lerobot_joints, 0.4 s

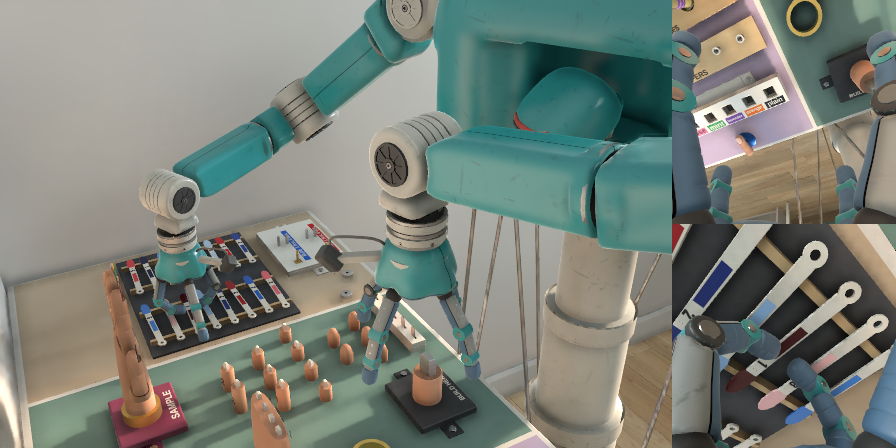R joints 0 51 -8 88 51 -82 26, 333 -526 17, 0 0 -100, 93 -38 -1, 12, tips 0 -13 111, 96 0 109, 0 13 111, -93 0 111. L joints 85 14 -81 94 -97 82 6, 350 -46 211, 0 0 -100, 0 -100 0, 126, tips 0 73 123, 73 0 123, 0 -73 123, -73 0 123. Torso joints 574. Base. Camera 817 310 666, -62 -62 -47, -69 72 -4
{"right_j1.pos": 0.1, "right_j2.pos": 51.3, "right_j3.pos": -8.4, "right_j4.pos": 88.2, "right_j5.pos": 51.3, "right_j6.pos": -82.4, "right_j7.pos": 26.1, "right_grip.pos": 10, "right_thumb_x.pos": 0.0, "right_thumb_y.pos": -12.8, "right_thumb_z.pos": 111.1, "right_index_x.pos": 96.0, "right_index_y.pos": 0.0, "right_index_z.pos": 108.6, "right_middle_x.pos": 0.0, "right_middle_y.pos": 12.9, "right_middle_z.pos": 111.4, "right_ring_x.pos": -93.0, "right_ring_y.pos": 0.0, "right_ring_z.pos": 111.4, "left_j1.pos": 84.8, "left_j2.pos": 14.0, "left_j3.pos": -81.2, "left_j4.pos": 93.5, "left_j5.pos": -96.6, "left_j6.pos": 82.3, "left_j7.pos": 5.9, "left_grip.pos": 100, "left_thumb_x.pos": 0.0, "left_thumb_y.pos": 72.7, "left_thumb_z.pos": 123.1, "left_index_x.pos": 72.8, "left_index_y.pos": 0.0, "left_index_z.pos": 123.1, "left_middle_x.pos": 0.0, "left_middle_y.pos": -72.8, "left_middle_z.pos": 123.1, "left_ring_x.pos": -72.8, "left_ring_y.pos": 0.0, "left_ring_z.pos": 123.1, "t1.pos": 573.8, "forward.pos": 0.0, "left.pos": 0.0, "turn_left.pos": 0.0}

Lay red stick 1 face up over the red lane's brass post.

{"right_j1.pos": -0.2, "right_j2.pos": 50.7, "right_j3.pos": -8.5, "right_j4.pos": 87.1, "right_j5.pos": 51.3, "right_j6.pos": -81.1, "right_j7.pos": 25.1, "right_grip.pos": 10, "right_thumb_x.pos": 0.0, "right_thumb_y.pos": -12.1, "right_thumb_z.pos": 111.1, "right_index_x.pos": 95.4, "right_index_y.pos": 0.0, "right_index_z.pos": 109.4, "right_middle_x.pos": 0.0, "right_middle_y.pos": 13.3, "right_middle_z.pos": 111.5, "right_ring_x.pos": -96.2, "right_ring_y.pos": 0.0, "right_ring_z.pos": 108.2, "left_j1.pos": 84.8, "left_j2.pos": 14.0, "left_j3.pos": -81.2, "left_j4.pos": 93.5, "left_j5.pos": -96.6, "left_j6.pos": 82.3, "left_j7.pos": 5.9, "left_grip.pos": 100, "left_thumb_x.pos": 0.0, "left_thumb_y.pos": 72.7, "left_thumb_z.pos": 123.1, "left_index_x.pos": 72.8, "left_index_y.pos": 0.0, "left_index_z.pos": 123.1, "left_middle_x.pos": 0.0, "left_middle_y.pos": -72.8, "left_middle_z.pos": 123.1, "left_ring_x.pos": -72.8, "left_ring_y.pos": 0.0, "left_ring_z.pos": 123.1, "t1.pos": 573.8, "forward.pos": 0.0, "left.pos": 0.0, "turn_left.pos": 0.0}
